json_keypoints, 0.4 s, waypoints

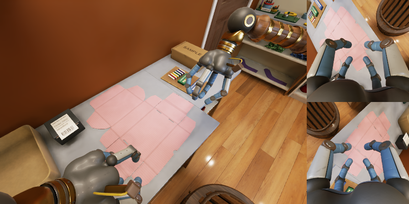R 514 -194 200, -1 58 -82, 100 1 0, 60, tips 0 -40 179, 40 0 179, 0 40 179, -40 0 179. L 512 189 201, 0 -57 -82, -100 0 0, 60, tips 0 40 179, 39 0 179, 0 -40 179, -40 0 179. Base. Camera 385 209 623, 44 -46 -77, -73 -68 -1
{"right": {"points": [515.2, -263.8, 298.2, 474.5, -194.6, 200.4, 554.3, -194.0, 200.2], "thumb": [0.0, -39.9, 178.7], "index": [39.6, 0.0, 178.7], "middle": [0.0, 39.5, 178.7], "ring": [-39.5, 0.0, 178.7]}, "left": {"points": [511.5, 257.2, 299.7, 471.8, 188.6, 201.1, 552.0, 188.9, 201.2], "thumb": [0.0, 40.1, 178.8], "index": [39.4, 0.0, 178.9], "middle": [0.0, -39.7, 178.9], "ring": [-39.5, 0.0, 178.8]}, "base": [0.0, 0.0, 0.000]}

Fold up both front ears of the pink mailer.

{"right": {"points": [513.8, -258.7, 299.9, 473.4, -190.0, 201.8, 552.8, -189.4, 201.7], "thumb": [0.0, -39.3, 178.8], "index": [40.2, 0.0, 178.3], "middle": [0.0, 40.2, 178.3], "ring": [-40.2, 0.0, 178.3]}, "left": {"points": [510.2, 262.4, 299.1, 470.3, 193.3, 200.8, 551.1, 193.6, 201.0], "thumb": [0.0, 40.0, 178.8], "index": [39.6, 0.0, 179.4], "middle": [0.0, -40.0, 179.4], "ring": [-39.5, 0.0, 179.4]}, "base": [5.1, -19.3, -0.002]}
